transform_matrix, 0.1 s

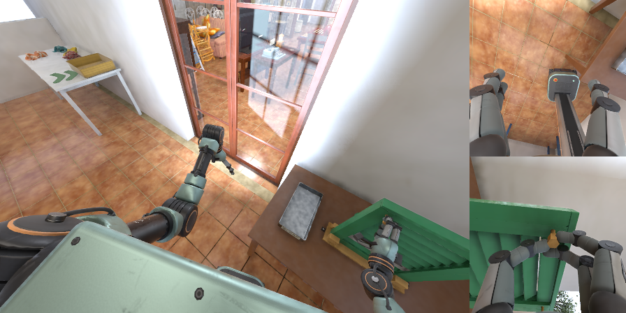R 470 -461 380, 93 -36 -1, 6 14 99, 0, tips 0 -5 129, 12 19 131, -12 -1 129. L 545 236 332, 0 0 -100, 0 -100 0, 126, tips 0 75 145, 12 -74 147, -12 -74 147. Base. Head 17 50. Camera 129 20 980, 61 19 -77, 29 -96 0
right matrix: 0.356 0.060 0.933 0.470 0.923 0.136 -0.361 -0.461 -0.149 0.989 -0.007 0.380; gripper: 0.000; thumb: 0.000 -0.005 0.129; index: 0.012 0.019 0.131; middle: -0.012 -0.001 0.129
left matrix: 1.000 0.000 -0.003 0.545 0.000 -1.000 0.003 0.236 -0.003 -0.003 -1.000 0.332; gripper: 0.126; thumb: 0.000 0.075 0.145; index: 0.012 -0.074 0.147; middle: -0.012 -0.074 0.147
base: 0.000 0.000 0.000
head: 0.297 0.871

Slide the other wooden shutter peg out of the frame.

right matrix: 0.348 -0.087 0.933 0.464 0.903 -0.236 -0.359 -0.456 0.251 0.968 -0.003 0.379; thumb: 0.000 0.005 0.121; index: 0.012 0.007 0.125; middle: -0.012 -0.008 0.124
left matrix: 1.000 0.000 -0.001 0.545 0.000 -1.000 0.001 0.237 -0.001 -0.001 -1.000 0.332
